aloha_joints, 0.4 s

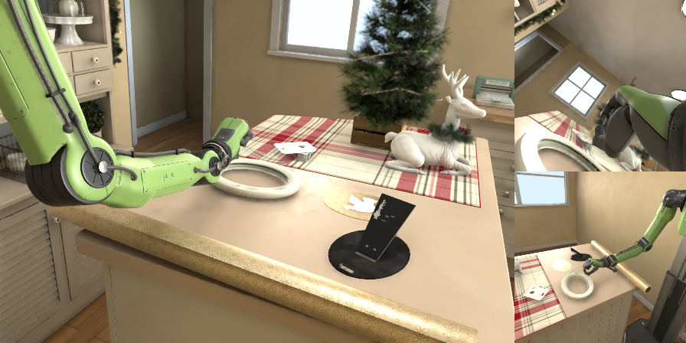R joints 0 17 77 16 15, 592 -281 104, 83 -1 -55, 55 4 83, 0, tips 18 36 108, 20 49 107, 6 45 62, -10 43 56. Torso joints 942. Camera -283 -699 443, 85 36 -39, 41 -91 5
[0.006, 0.304, 1.347, 0.282, 0.265, 0.00, 0.018, 0.036, 0.108, 0.020, 0.049, 0.107, 0.006, 0.045, 0.062, -0.010, 0.043, 0.056, 0.942]

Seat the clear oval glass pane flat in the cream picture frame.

[0.020, 0.276, 1.268, 0.395, 0.093, 0.00, 0.020, 0.050, 0.099, 0.022, 0.038, 0.099, 0.006, 0.045, 0.063, -0.010, 0.042, 0.056, 0.942]
